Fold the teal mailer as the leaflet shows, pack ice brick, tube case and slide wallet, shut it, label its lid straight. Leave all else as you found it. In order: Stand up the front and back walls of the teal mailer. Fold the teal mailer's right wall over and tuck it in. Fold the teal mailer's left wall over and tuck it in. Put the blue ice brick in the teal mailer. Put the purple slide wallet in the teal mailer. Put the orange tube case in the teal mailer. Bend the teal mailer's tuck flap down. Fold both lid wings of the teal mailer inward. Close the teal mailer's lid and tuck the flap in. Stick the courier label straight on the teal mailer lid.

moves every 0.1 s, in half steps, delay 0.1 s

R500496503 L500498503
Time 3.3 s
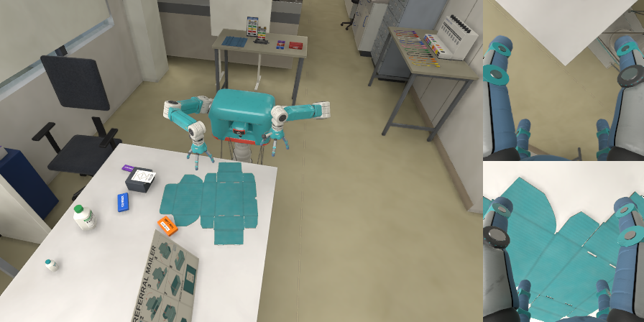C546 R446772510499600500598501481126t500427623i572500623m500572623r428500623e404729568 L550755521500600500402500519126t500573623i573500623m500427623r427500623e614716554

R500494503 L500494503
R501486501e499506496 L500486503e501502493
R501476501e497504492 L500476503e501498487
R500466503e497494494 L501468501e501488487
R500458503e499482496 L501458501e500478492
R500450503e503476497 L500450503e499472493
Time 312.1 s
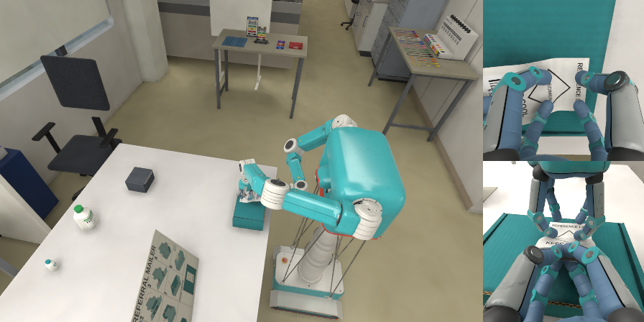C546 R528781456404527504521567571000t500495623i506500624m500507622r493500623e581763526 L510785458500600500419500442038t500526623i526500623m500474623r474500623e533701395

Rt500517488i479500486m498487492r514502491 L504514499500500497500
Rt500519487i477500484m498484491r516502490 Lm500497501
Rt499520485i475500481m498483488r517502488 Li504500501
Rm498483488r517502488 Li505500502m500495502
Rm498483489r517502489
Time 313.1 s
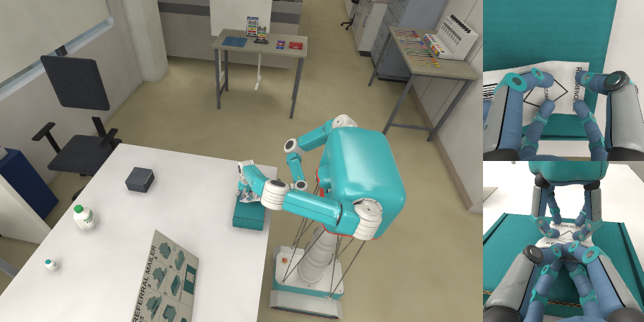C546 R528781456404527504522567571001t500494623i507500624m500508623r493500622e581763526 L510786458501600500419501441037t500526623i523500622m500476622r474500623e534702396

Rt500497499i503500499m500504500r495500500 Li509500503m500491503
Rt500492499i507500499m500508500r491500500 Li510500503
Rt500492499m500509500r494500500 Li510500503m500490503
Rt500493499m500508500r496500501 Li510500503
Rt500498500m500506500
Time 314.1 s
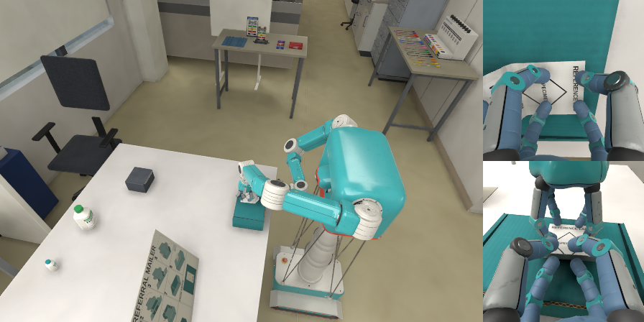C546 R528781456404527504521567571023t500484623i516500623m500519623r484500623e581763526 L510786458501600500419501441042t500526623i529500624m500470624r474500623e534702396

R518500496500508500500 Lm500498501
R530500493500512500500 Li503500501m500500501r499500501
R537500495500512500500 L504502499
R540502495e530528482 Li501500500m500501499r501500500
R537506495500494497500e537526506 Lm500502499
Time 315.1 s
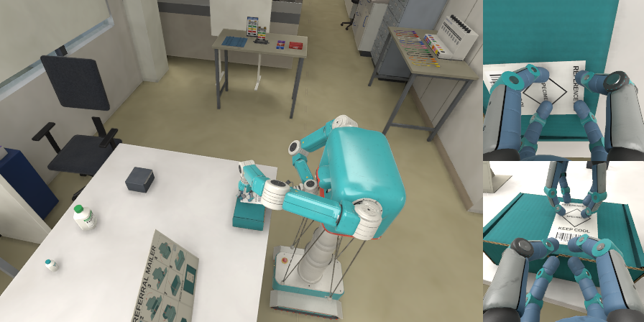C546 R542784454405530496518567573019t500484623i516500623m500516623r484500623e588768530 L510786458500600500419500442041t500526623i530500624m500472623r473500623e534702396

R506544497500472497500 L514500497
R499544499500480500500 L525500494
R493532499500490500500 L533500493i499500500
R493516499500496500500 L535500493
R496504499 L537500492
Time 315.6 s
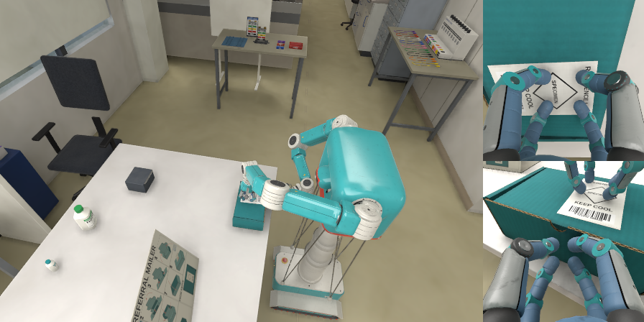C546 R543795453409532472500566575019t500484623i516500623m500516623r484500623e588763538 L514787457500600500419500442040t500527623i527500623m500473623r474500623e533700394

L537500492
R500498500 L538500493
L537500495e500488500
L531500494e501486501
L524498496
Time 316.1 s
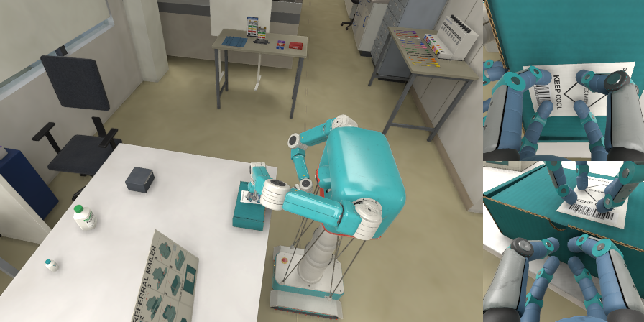C546 R542796453410532472500566575019t500484623i516500623m500516623r484500623e588763538 L523787456500600500419500442041t500527623i527500623m500473623r474500623e533697393

L514498497
Lt500499500
L501498499
hold
Rt500496500i505500500m500504500r496500500 Lt500504500i504500500m500496500r495500500
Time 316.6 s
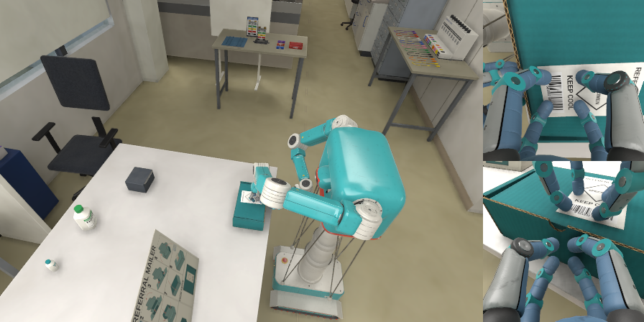C546 R543796453410532472500566575019t500484623i515500623m500516623r484500623e588763538 L526787455500600500419500442040t500527623i527500623m500473623r474500623e533696393

R503498500t500487500i515500500m500512500r487500500 L503490500t500515500i513500500m500487500r487500500
R506496503t500480500i526500499m500520500r480500500 L501478499t500525499i519500500m500481500r481500500
R511492509501500499500i528500499 L500458492t500517499r484500500
R517488517i524500499m500511500 L497440480t500507500
R520482534500500500500i517500499 L493430459
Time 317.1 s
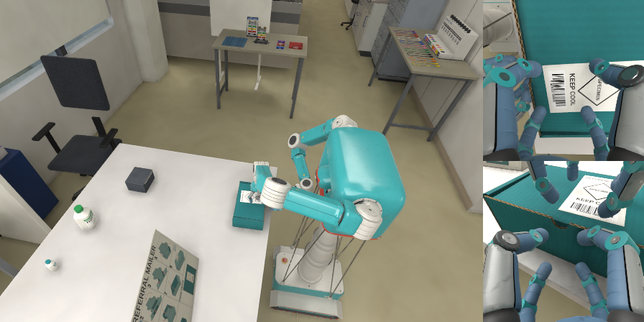C546 R543796453410532472500566575047t500469624i529500622m500529623r471500623e589763539 L526784455500600500419500442071t500544623i540500624m500460623r461500623e532693391

R522478551497500503500 L490432436e496442434
R522474571497500506500i496500501 L488442417t500499500e498446418
R522470585499500507500i490500502 L488454402e500456407
R519468591497500508500i489500502 L486462395e505466400
R515468592496500510500 L483462395e512470401
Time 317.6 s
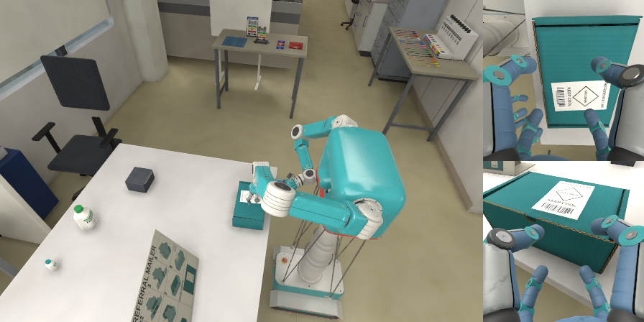C546 R549790469409529471498566575060t500463623i544500622m500537623r464500623e595755554 L523767436500600501419500442079t500547623i546500623m500454623r454500623e532679372

R512468595497500508500 L485462397e519474403
R508468593497500508500 L486464401e524478405
R501470592499500507500 L489470418e524484422
R494472588499500504500 L492478441e520490446
R491476574 L497488469
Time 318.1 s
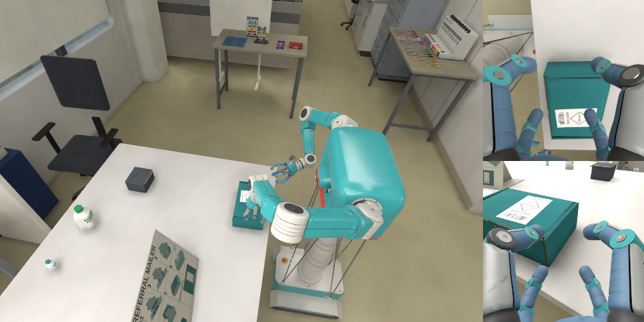C546 R552781494407522470493568573060t500463623i537500623m500537623r464500623e607736573 L518758410500600501419500442079t500546623i546500623m500454623r454500623e537673346

R493482552500502503500 L499494490
R496490527
hold
hold
hold
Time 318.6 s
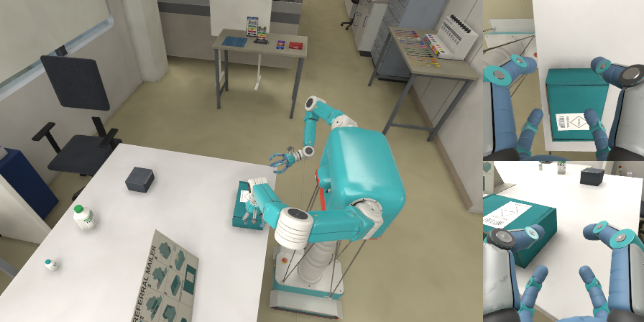C546 R550778506407521471492568573060t500463623i537500623m500537623r464500623e613725579 L518757406500600500419500442079t500546623i546500623m500454623r454500623e538672343

hold
hold
R503498500 L501498501
hold
hold
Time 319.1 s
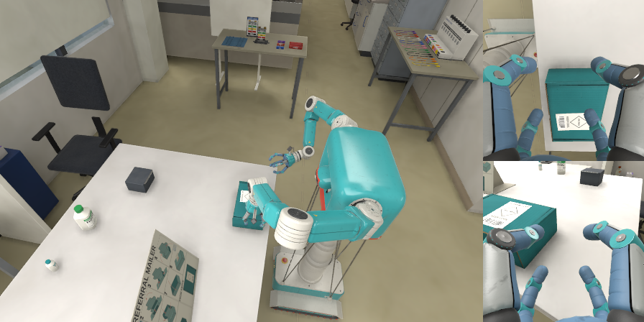C546 R550778506407520471492568573060t500463623i537500623m500537623r464500623e613725579 L518757406500600500419500442079t500546623i546500623m500454623r454500623e538672343

hold
hold
hold
hold
hold
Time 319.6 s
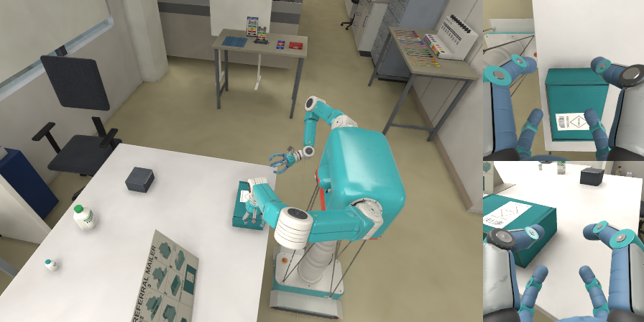C546 R550778506407521471492568573060t500463623i537500623m500537623r464500623e613725579 L518757406500600500419500442079t500546623i546500623m500454623r454500623e538672343

hold
hold
hold
hold
hold
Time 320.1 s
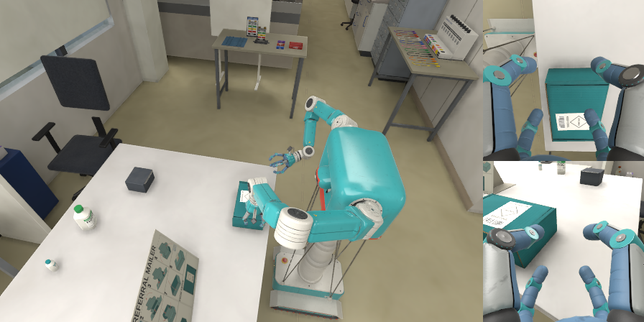C546 R550778506407521471492568573060t500463623i537500623m500537623r464500623e613725579 L518757406500600500419500442079t500546623i546500623m500454623r454500623e538672343

hold
hold
hold
hold
hold
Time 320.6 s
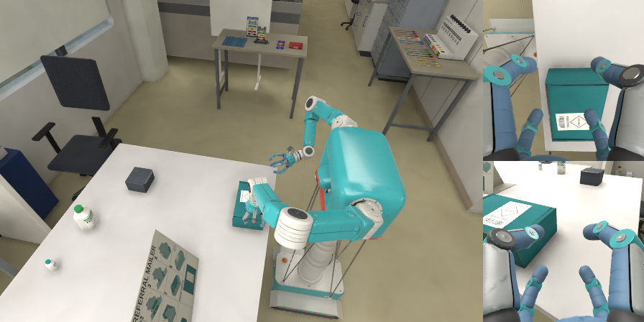C546 R550778506407521471492568573060t500463623i537500623m500537623r464500623e613725579 L518757406500600500419500442079t500546623i546500623m500454623r454500623e538672343

done
